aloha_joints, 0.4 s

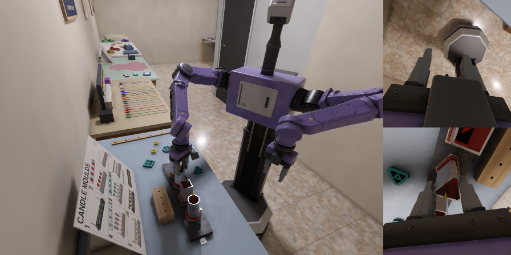R joints 108 15 53 74 96 78 -68, 579 -91 120, 0 0 -100, 100 5 0, 41. L joints 146 54 31 128 -48 -79 70, 399 239 187, 0 0 -100, -10 -99 0, 51. Torso joints 767. Base. Camera 1024 341 718, -65 -55 -52, -66 75 3
[2.552, 0.949, 0.544, 2.232, -0.841, -1.373, 1.217, 0.55, 1.885, 0.267, 0.919, 1.290, 1.681, 1.355, -1.191, 0.44, 0.767, 0.000, 0.000, 0.000]

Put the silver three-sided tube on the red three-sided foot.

[2.553, 0.950, 0.543, 2.233, -0.841, -1.373, 1.218, 0.55, 1.861, 0.262, 0.916, 1.282, 1.675, 1.335, -1.182, 0.38, 0.767, 0.000, 0.000, 0.000]
